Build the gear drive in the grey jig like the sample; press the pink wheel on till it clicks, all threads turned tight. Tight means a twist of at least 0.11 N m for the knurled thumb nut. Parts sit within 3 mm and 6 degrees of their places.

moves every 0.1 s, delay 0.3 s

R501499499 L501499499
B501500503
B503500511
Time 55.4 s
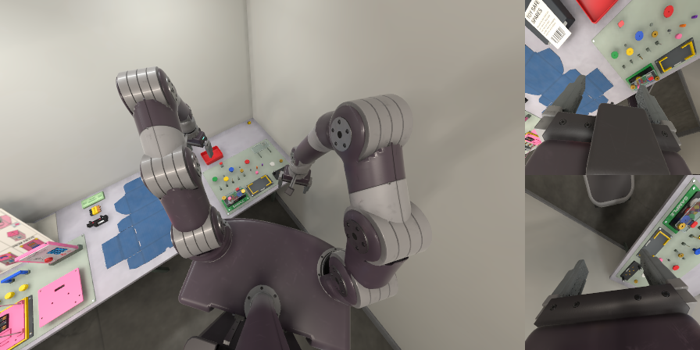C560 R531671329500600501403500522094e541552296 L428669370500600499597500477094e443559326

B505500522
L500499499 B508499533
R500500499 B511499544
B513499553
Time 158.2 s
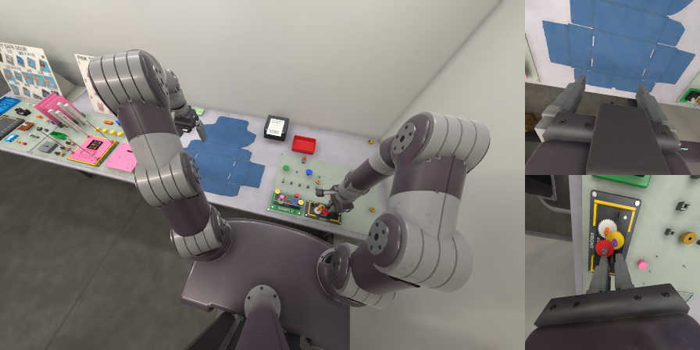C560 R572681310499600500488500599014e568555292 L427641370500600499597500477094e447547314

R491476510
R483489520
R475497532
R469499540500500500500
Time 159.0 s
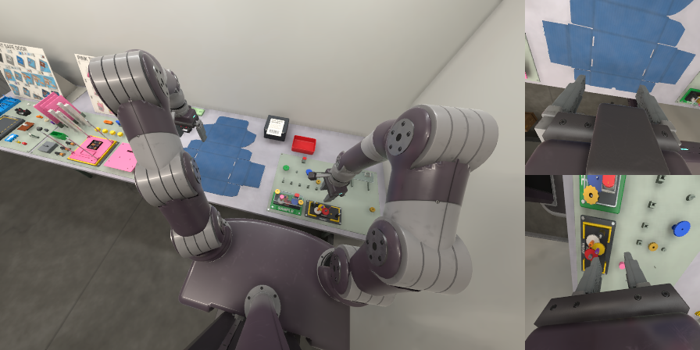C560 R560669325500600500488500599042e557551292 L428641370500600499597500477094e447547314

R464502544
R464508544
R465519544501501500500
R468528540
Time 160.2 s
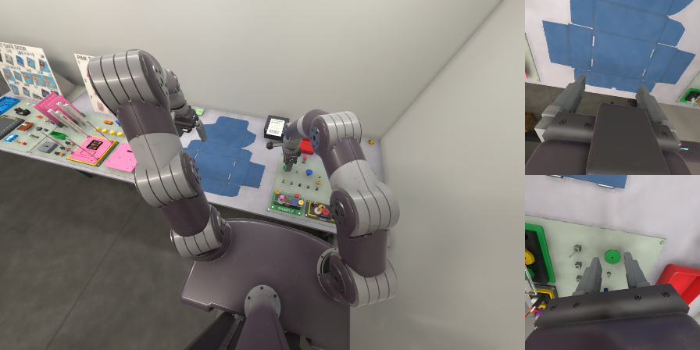C560 R528682363501600500489500599042e540575315 L428641370500600499597500477094e447547314

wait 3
R501499499
hold
hold
R500503498
R500507498500499501500
R500510498
R501509499
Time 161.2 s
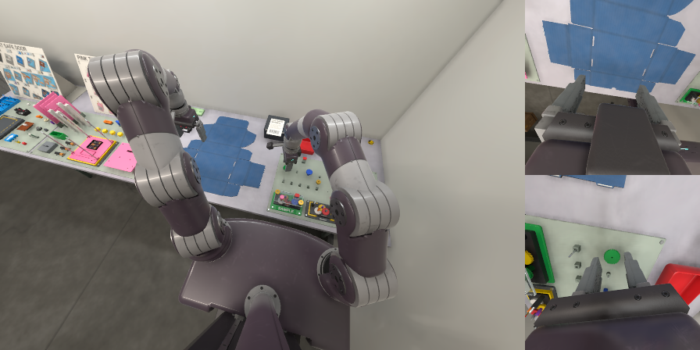C560 R528682363500600500489500599042e540575315 L428641370500600499597500477094e447547314

R501506498
hold
hold
hold
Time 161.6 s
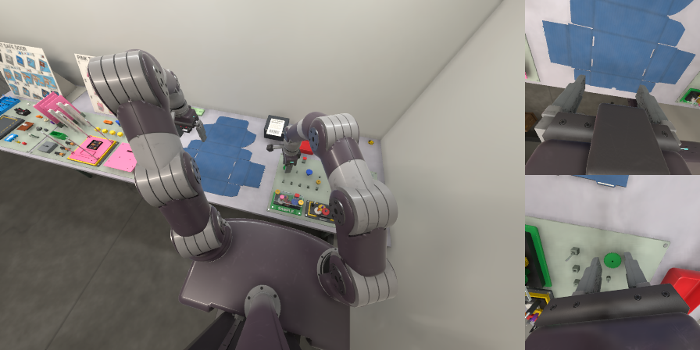C560 R528686363500600500488500599042e540578316 L428641370500600499597500477094e447547314

hold
R501499500500500500460
R501499499500500500460
R500499498500500500471
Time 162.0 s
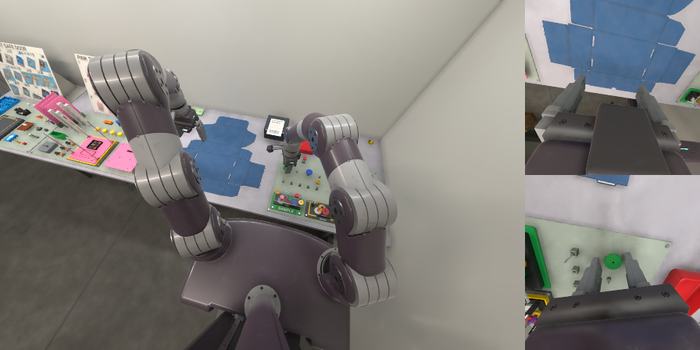C560 R528687362500600500488500599042e540578316 L428641370500600499597500477094e447547314

R500499499
R501495499
R501489499
R501477498
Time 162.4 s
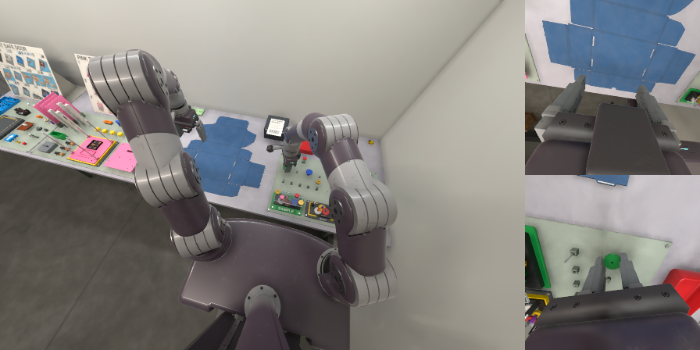C560 R528686363500600500488500599028e540578316 L428641370500600499597500477094e447547314

R501464498
R505461493
R513468482
R522480471
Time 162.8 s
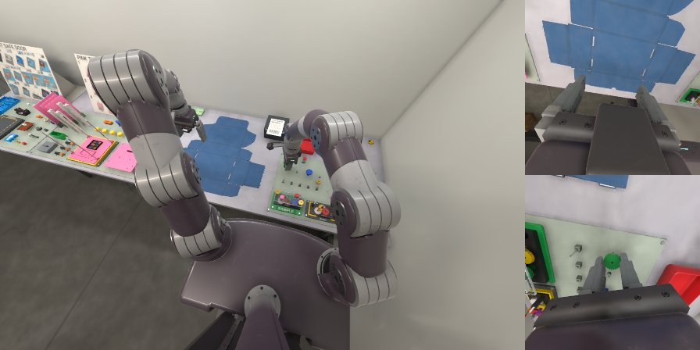C560 R528678362500600500488500599028e540572313 L428641370500600499597499477094e447547314

R530490461
R535497456
R536499454
R536500454
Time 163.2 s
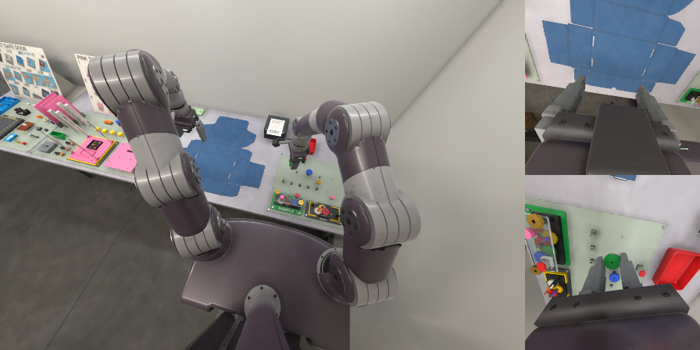C560 R536669353499600501488499599028e546560304 L428641370500600499597499477094e447547314

R536500453
R537500452
R536500453
R535500455
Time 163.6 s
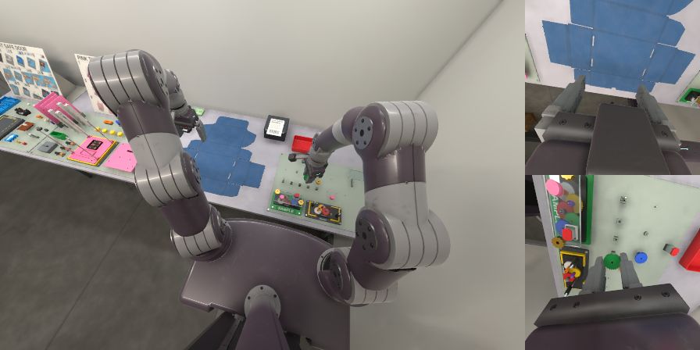C560 R549668337499600501488499599028e551554297 L428641370500600499597499477094e447547314

R534500456
R527500464
R517500477
R509500488
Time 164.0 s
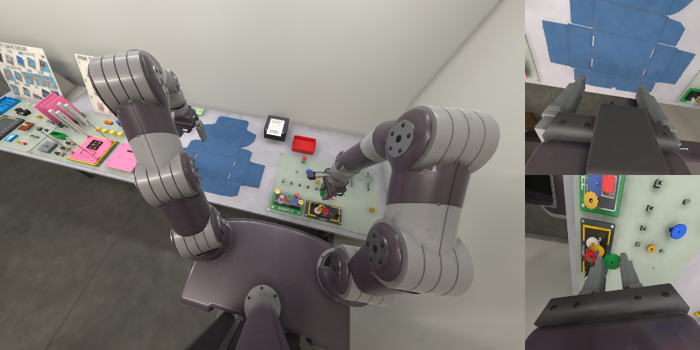C560 R566668317499600501488499599028e561548285 L427641370500600499597499477094e447547314

hold
hold
hold
hold
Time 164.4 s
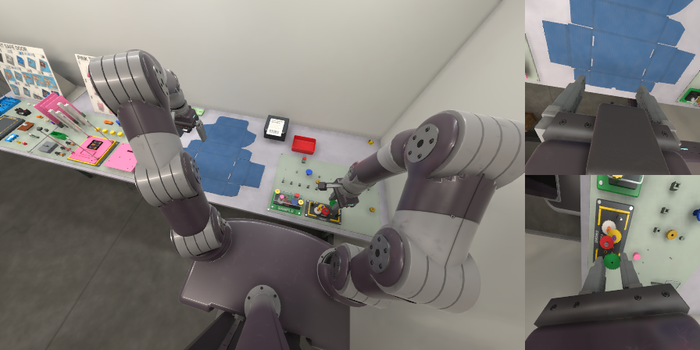C560 R571669311500600500488500599028e564547282 L428641370500600499597500477094e447547314

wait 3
R501501499
R501503499
R501504499
R501505499
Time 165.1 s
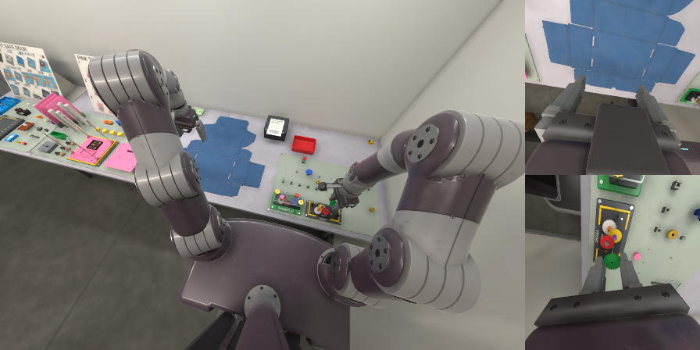C560 R571669311500600500488500599028e564547282 L428641370500600499597500477094e447547314

R501505499
R500506499
R500505499
R500505499
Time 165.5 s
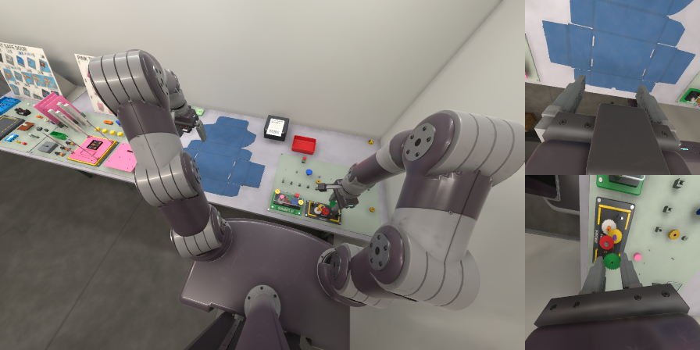C560 R571671311500600500488500599028e565549284 L427641370500600499597500477094e447547314

R501505499
R501505499
R501505500
R501505500
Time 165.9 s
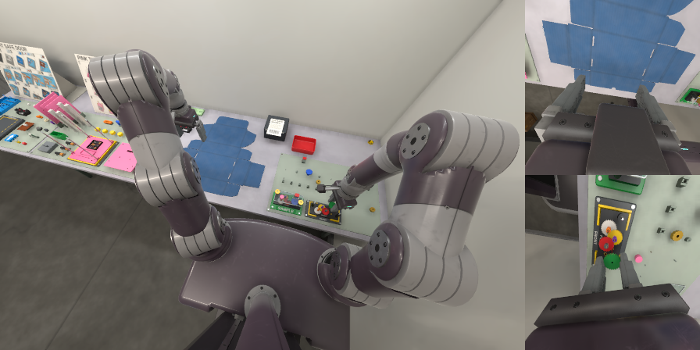C560 R571674311500600500488500599028e565550286 L428641370500600499597500477094e447547314

R501505499
R501505499
R500506499
R500506499
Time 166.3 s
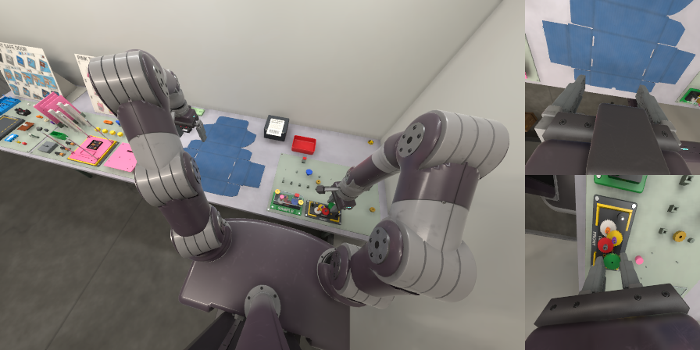C560 R572676311500600500488500599028e566552288 L428641370500600499597500477094e447547314

R501507500
R501506500
R501506500
R500505500
